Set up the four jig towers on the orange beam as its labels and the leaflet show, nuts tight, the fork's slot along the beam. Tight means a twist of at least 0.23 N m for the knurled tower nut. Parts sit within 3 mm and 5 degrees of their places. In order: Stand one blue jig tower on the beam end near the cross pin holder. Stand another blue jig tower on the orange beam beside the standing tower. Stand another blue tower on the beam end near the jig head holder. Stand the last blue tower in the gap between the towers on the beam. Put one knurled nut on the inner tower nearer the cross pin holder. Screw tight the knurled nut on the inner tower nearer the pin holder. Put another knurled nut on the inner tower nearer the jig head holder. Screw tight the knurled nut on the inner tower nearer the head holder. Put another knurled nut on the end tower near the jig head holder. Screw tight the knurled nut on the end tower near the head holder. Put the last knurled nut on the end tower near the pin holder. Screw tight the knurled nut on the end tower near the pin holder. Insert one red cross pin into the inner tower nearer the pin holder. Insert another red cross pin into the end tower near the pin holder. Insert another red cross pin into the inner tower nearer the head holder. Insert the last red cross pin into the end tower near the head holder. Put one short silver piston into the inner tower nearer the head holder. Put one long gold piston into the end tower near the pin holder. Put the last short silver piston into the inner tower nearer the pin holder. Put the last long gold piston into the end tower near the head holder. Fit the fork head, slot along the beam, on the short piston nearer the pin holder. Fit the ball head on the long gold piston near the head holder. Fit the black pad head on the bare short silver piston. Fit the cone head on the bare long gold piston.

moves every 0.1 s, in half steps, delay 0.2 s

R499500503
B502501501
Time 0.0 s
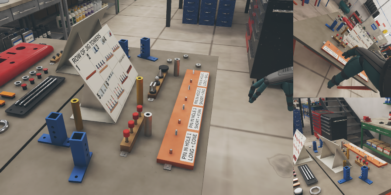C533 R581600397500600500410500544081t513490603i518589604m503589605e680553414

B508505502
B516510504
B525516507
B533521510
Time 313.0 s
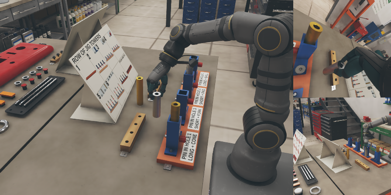C533 R508616441499600500418499443013t514521604i512555605m506537553e575553399

R580406548499482498500
R576434546499484498500
R568460541499486498500
R555488535500488500500
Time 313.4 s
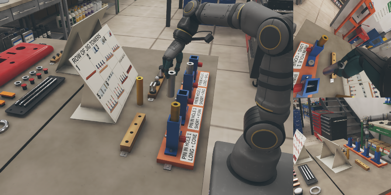C533 R521601448499600499424499435013t514521604i512555605m506537553e576553400

R541506527500492500500
R526514517500494500500
R515514510
Rt500521493
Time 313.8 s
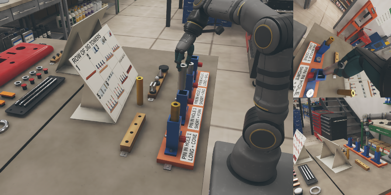C533 R529601453499600499428498431013t514521604i512555605m506537553e574553401

R501502502
hold
hold
hold
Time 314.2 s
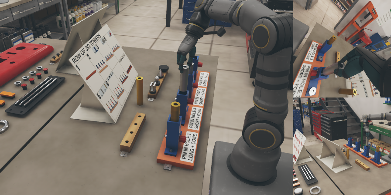C533 R530602454499600499428498430013t513521604i512555606m506537553e574553401

R498500501
R498502501
R498506501
R498506501
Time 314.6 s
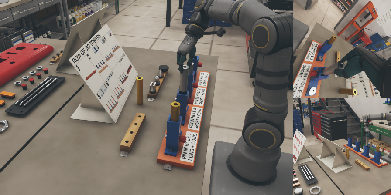C533 R530602454499600499428499430013t513521604i513555606m506537553e573553402

R498504501
R498502501
R498502501
R498500501
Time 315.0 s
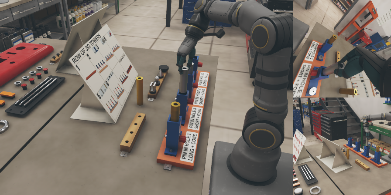C533 R529604454499600499428499430013t513521604i513555606m506537553e573553402

hold
hold
hold
hold
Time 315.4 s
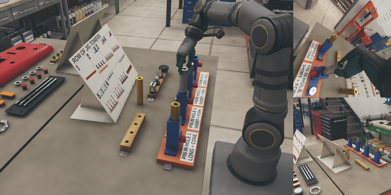C533 R529604454499600499428499430013t513521604i513555606m506537553e573553402

hold
hold
hold
R500496500
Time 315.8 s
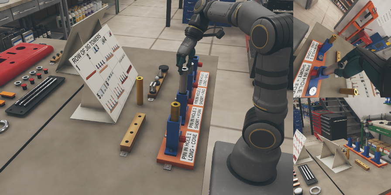C533 R529604454499600499428499430013t513521604i513555606m506537553e573553402

R502496499
hold
R502498499
R500504500
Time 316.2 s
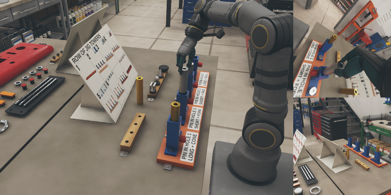C533 R530604454499600499428499430013t513521604i513555606m506537553e573553402

R500510500
R500516500
R500518500
hold
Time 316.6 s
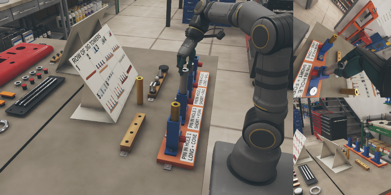C533 R530606454499600499428498430013t513521604i513555606m506537553e573553402

hold
R498500501
hold
hold
